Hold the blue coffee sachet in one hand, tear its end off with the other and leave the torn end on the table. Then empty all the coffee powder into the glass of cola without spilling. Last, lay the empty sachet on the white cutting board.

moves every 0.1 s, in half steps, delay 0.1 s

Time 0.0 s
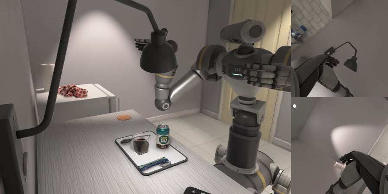C516 R486500529402482504502514599081t513490603i518589604m503590605r489590602l476588586e522584516 L574518394424489564564500577081t513510603i518411604m503411605r489410602l476412586e686570388

hold
Lm500501500
Li498500500m500516499r500509501l500502501
Li496500500m500537488r500536496l502520506
Li496500500m501546468r502553473l505545497
Lm502534464r502542457l506551473
Lm501514474r502519464l503530461
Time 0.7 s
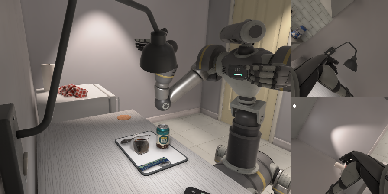C516 R486500529402482504502514599081t513490603i518589604m503590605r489590602l476588586e522584516 L574518394424489564564500577064t513510603i514411604m504456583r490458586l480448588e686570389

Lr501503483l501509472
Lm500501495l501500489
Lm500500496r500500496l501500495
Lr500499496
R500498504498502502500
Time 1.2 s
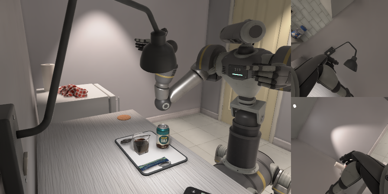C516 R486500529402482504502514599081t513490603i518589604m503590605r489590602l476588586e522584516 L574518394424489564564500577060t513511603i513412604m505463563r492467558l482468551e686570388

R503494508496508506500
R505492514497512512500
R509488517495516516500
R514484521496520522500e498500520
R518478521496524528500e498500526
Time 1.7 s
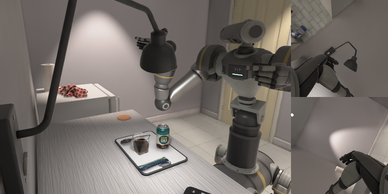C516 R488498532405473514510518598081t513490603i518589604m503590605r489590602l476588586e522584517 L574518394424489564564500577060t513511603i513412604m505463562r492466556l482467550e686570389

R522476522497526532500
R528472522499528540500
R533468515504530546500
R539464507510530551500
R546462496516528555500e499498536
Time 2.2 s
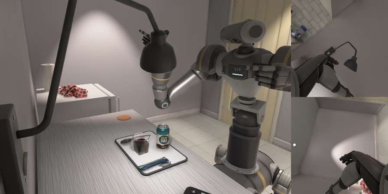C516 R496489538427442536527524593081t513490603i518589604m503590605r489590602l476588586e522584525 L574518394424489564564500577060t513511603i513412604m505463562r492466556l482467550e686570389

R551462484523526560500e501498536
R552464468531522562500e501496538
R552468452541520563500e501496542
R551474434551516562500e502494544
R543484414561510559500e504492546
